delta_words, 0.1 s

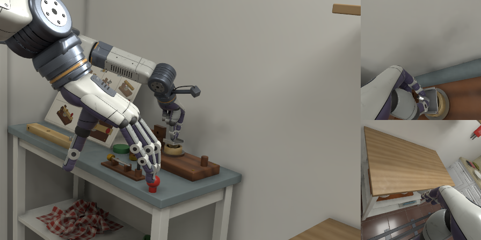R -81 248 680, 0 100 0, 100 0 1, 96, tips 15 -12 123, 21 106 124, 4 106 125, -13 107 122, -28 104 102. L 18 436 1540, 0 100 0, -37 0 -93, 1, tips 15 -35 124, 16 -56 125, 7 -45 63, -10 -43 56, -22 -42 51. Base. Camera 1409, 2 24 97, 100 -8 0

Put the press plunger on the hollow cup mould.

R right 0 L down 5 tipaway 0 close 1t502488496i502512496m500500500r500500500l501501501 B500500500
